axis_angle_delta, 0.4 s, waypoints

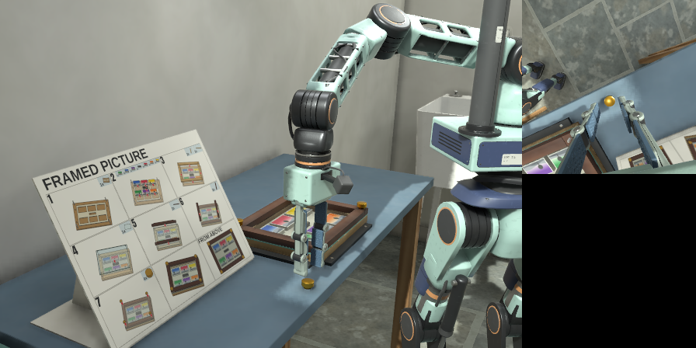R -287 552 58, -1 -1 -100, -67 74 0, 39. Base. Camera -1239 781 516, 95 -13 -29, -13 -99 2

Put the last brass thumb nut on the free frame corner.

position: 0.0 0.1 -3.4; rotation: 0.08 0.45 -0.89 1.3
base: 0.0 0.0 0.0
